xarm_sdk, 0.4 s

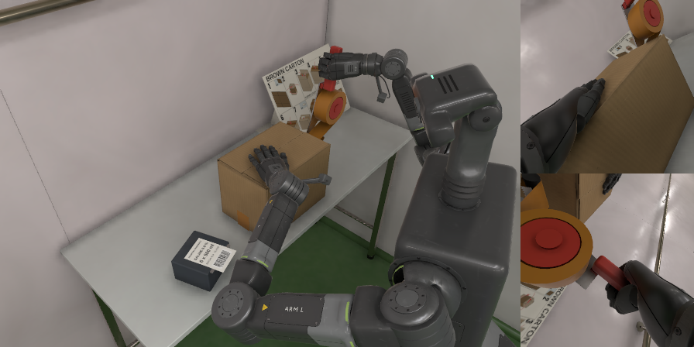R 481 -516 1120, 84 -50 -20, 51 86 -1, 0, tips -1 49 117, 20 36 89, 7 37 73, -9 31 69, -19 31 77. L 478 -178 913, 29 -32 -90, -60 67 -44, 29, tips 49 -106 75, 27 -144 96, 4 -154 101, -18 -145 96, -40 -122 86. Base. Camera 79 648 1705, 36 -68 -64, -89 -46 -2
right.set_servo_cartesian([481.3, -516.4, 1119.7, -176.8, 78.7, 152.4])
right.set_gripper_position(0)
right.move_thumb(-0.5, 49.1, 116.7)
right.move_index(19.9, 35.5, 88.5)
right.move_middle(6.7, 36.9, 73.2)
right.move_ring(-8.9, 31.2, 68.8)
right.move_little(-19.3, 30.9, 77.1)
left.set_servo_cartesian([478.3, -178.3, 912.5, -154.2, 0.1, -138.1])
left.set_gripper_position(254)
left.move_thumb(49.2, -105.5, 74.7)
left.move_index(26.8, -144.4, 96.1)
left.move_middle(4.4, -154.0, 101.2)
left.move_ring(-17.8, -144.7, 96.4)
left.move_little(-40.1, -122.4, 86.0)
base.move(0.0, 0.0, 0.0)

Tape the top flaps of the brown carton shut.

right.set_servo_cartesian([483.0, -511.2, 1121.3, -174.9, 78.3, 154.2])
right.move_thumb(9.2, 72.8, 106.4)
right.move_index(18.6, 31.2, 83.9)
right.move_middle(5.6, 35.5, 68.9)
right.move_ring(-8.8, 31.1, 63.7)
right.move_little(-15.7, 28.5, 67.8)
left.set_servo_cartesian([473.8, -175.0, 893.3, -157.5, -0.2, -138.4])
left.set_gripper_position(121)
left.move_thumb(49.2, -105.3, 75.3)
left.move_index(27.7, -138.1, 102.7)
left.move_middle(5.4, -137.2, 117.1)
left.move_ring(-16.9, -139.8, 102.3)
left.move_little(-40.0, -122.3, 85.1)
base.move(-0.1, 0.2, 0.0)
